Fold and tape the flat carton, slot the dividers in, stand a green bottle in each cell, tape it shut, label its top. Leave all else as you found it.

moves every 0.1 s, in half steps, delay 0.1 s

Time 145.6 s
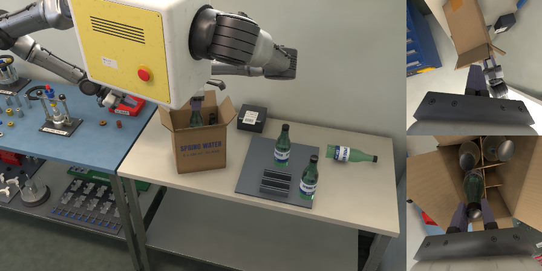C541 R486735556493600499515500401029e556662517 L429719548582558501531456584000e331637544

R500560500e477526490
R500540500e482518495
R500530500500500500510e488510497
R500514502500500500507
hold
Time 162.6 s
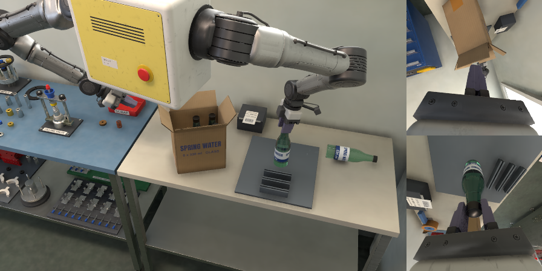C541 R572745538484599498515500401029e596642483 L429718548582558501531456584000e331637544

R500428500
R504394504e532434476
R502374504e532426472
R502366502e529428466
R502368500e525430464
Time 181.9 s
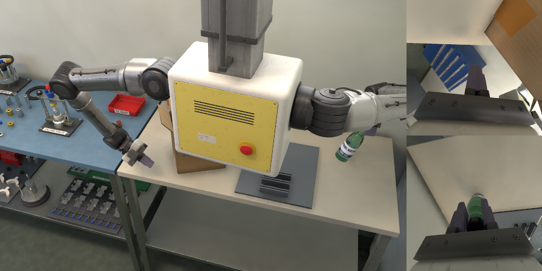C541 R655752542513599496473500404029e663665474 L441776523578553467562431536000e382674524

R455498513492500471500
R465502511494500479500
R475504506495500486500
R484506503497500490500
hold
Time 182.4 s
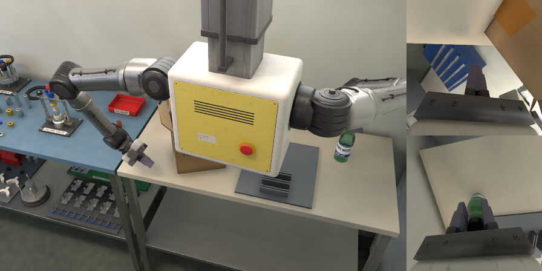C541 R647751544532594491473500404029e659664484 L441776523578553467562431536000e382674524

hold
hold
R500498500500500500500
hold
R500498500
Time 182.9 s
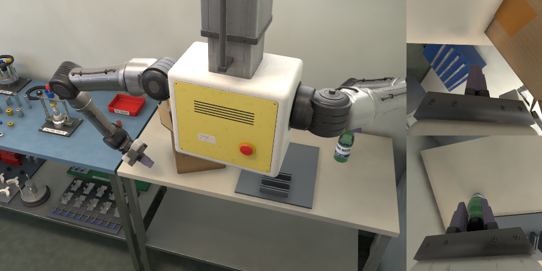C541 R646751544534594491473500404029e659664485 L441776523578553467562431536000e382674524

hold
R500500500500500500519
hold
hold
hold
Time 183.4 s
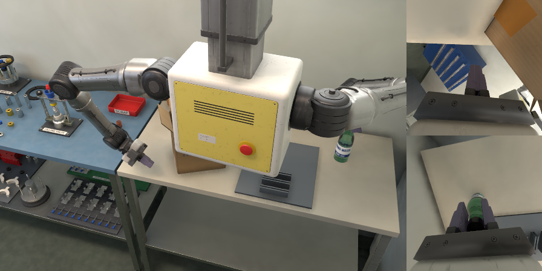C541 R646751544534594491473500404039e659664485 L441775523578553467562431536000e382674524

hold
hold
hold
R496500502501492512500
R490500501502482526500
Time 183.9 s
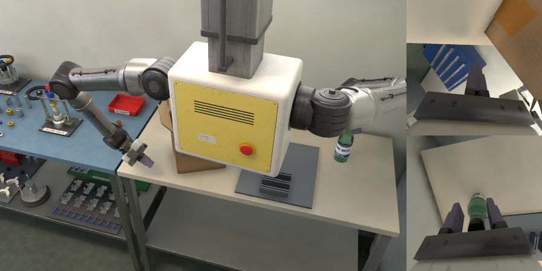C541 R646751545530595492476499403048e659664484 L441775523578553467562431536000e382674524

R488498501502476532500
R486494503504472532500
R484490505504472532500
R484490503501472534500
R484488503501474534500
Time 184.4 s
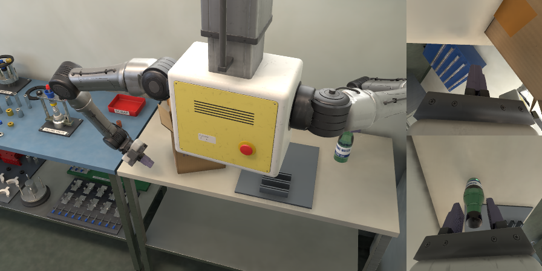C541 R642749545504600497499498400048e662664478 L441776523578553467562431536000e382674524

R486488503502474532460
R490492501502480522460
R496498502501492510460
R498500500500500502460
R500500500500500500465
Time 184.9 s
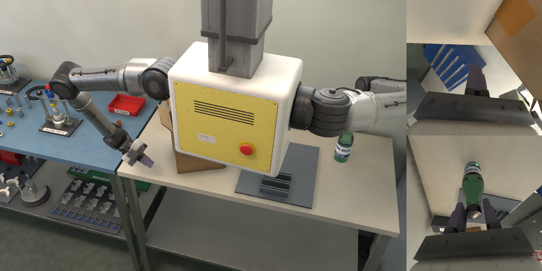C541 R640747546484599498515500401031e663666475 L441776523578553467562431536000e382674524

hold
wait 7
R502500498
hold
hold
hold
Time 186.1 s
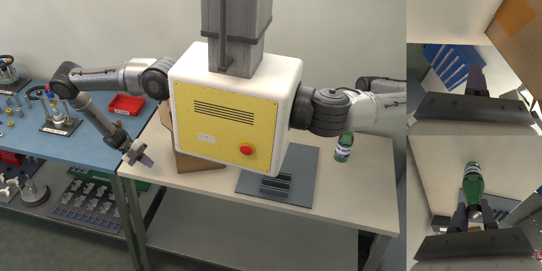C541 R640747545484599498515500401029e663666475 L441775523578553467562431536000e382674524

R500496500e500488504 L500496500
R500488500e500480504 L500488500e500488500
R500474502e500472502 L500476500e500476500
R502460504e500464500 L500466502e500466500
R502446502e502456496 L500458502e500456500
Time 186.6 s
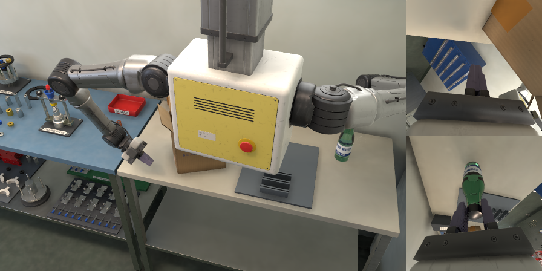C541 R640744545485599498515500401029e663662475 L441771523578553467562431536000e382671524

R502440500e502450496 L500448500e498448502
R502448500e502454498 L502452500e498452502
R502460502e500462498 L502462500e500464500
R500460500e500462500 L502464500e500464500
R500460500e500462500 L500464500e500464500
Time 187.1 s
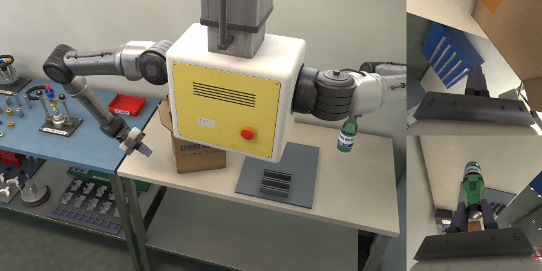C541 R640731545485599498515500401029e663651475 L441759523578553467562431536000e382659524

R502462502e500464500 L500466502e500466500
R502462500e500464500 L500466500e500466500
R500460500e500464498 L502466500e500466500
R500460500e500464500 L500464500e500464500
R500462500e500464500 L500466502e500466500
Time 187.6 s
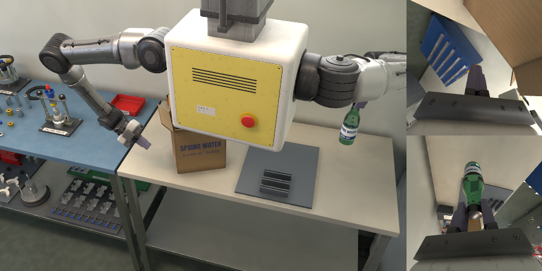C541 R640720545485599498515500401029e663639475 L441748523578553467562431536000e382647524

R502464500e500464500 L500466500e500466500
R502460502e500464500 L502464500e500464500
R500458502e500462500 L502462500e500462500
R500460500e500460500 L500464502e500464500
R502464500e500462500 L500466500e500466500
